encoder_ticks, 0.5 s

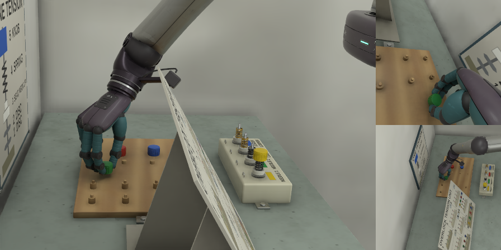R joints -26 82 -43 81 -65 -58 58, 618 81 24, 0 0 -100, 64 77 0, 17, tips 15 29 124, 24 62 125, 7 60 125, -10 40 61, -21 39 55. Torso joints 842. Base. Camera 511 1062 423, -4 -95 -30, -100 3 5
1749,2977,1564,2974,1308,1393,2703,17,15,29,124,24,62,125,7,60,125,-10,40,61,-21,39,55,842,0,0,2048

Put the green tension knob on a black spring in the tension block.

1731,2908,1501,3042,1154,1202,2539,2,16,42,121,23,56,124,6,53,123,-9,41,57,-21,40,53,842,0,0,2048
